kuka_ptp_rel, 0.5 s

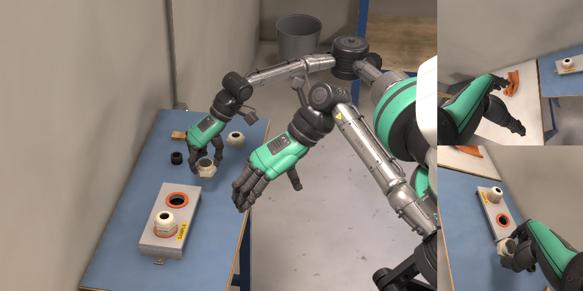R joints -24 87 36 108 85 -57 6, 500 -418 85, -1 0 -100, 98 19 -1, 26, tips 15 18 124, 15 74 125, 6 44 65, -10 41 57, -21 40 52. L joints 130 23 -80 94 84 -98 70, 487 -1 344, 0 0 -100, -100 0 0, 96, tips 15 12 123, 21 -106 124, 4 -106 125, -13 -107 122, -28 -104 102. Torso joints 210. Camera 845 956 1243, -21 -76 -61, -96 29 -3

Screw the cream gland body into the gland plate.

R: PTP_REL {A1 -15.05, A2 21.16, A3 5.82, A4 -17.28, A5 31.63, A6 8.50, A7 -30.13}
R: GRIP(11.6)
R: SET_middle({middle_x 0.0, middle_y 1.0, middle_z -1.5})
R: SET_ring({ring_x -0.8, ring_y 1.3, ring_z -1.1})
R: SET_little({little_x -0.5, little_y 1.0, little_z -0.8})
L: PTP_REL {A1 -0.04, A2 -0.01, A3 -0.03, A4 0.04, A5 -0.02, A6 0.02, A7 0.05}
